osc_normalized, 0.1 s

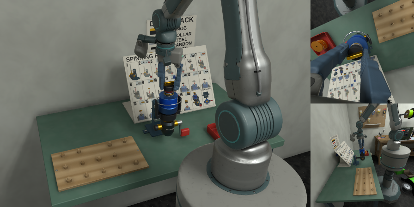R 426 186 268, 1 0 -100, 28 96 0, 36. Base. Camera -631 266 836, 85 -4 -52, -3 -100 2

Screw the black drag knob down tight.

[0.012, -0.010, 0.000, 0.001, 0.001, -0.191, 0.40, 0.000, 0.000, 0.000]
